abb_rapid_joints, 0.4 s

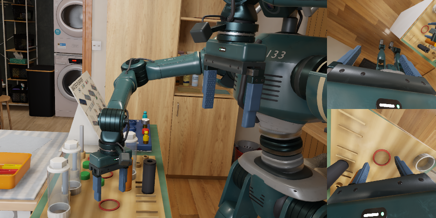R joints 76 31 -99 91 -102 75 133, 467 -129 53, 0 0 -100, 95 32 0, 72. L joints 139 50 -115 117 123 -90 60, 362 207 374, 0 0 -100, 0 -100 0, 110. Torso joints 480. Base. Camera 713 658 515, -43 -87 -25, -90 43 7
T_ROB_R: MoveAbsJ [76.2,31.5,-98.9,91.0,-102.4,74.6,133.2], vmax, fine, tool0;
T_ROB_R: g_MoveTo 71.8;
T_ROB_L: MoveAbsJ [139.1,50.5,-115.0,116.6,122.8,-90.5,59.5], vmax, fine, tool0;
T_ROB_L: g_MoveTo 110.0;
Set_torso [479.7];
Set_base [0.0,0.0,0.0];

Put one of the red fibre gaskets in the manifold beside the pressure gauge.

T_ROB_R: MoveAbsJ [74.2,30.8,-99.5,88.8,-103.7,72.6,132.5], vmax, fine, tool0;
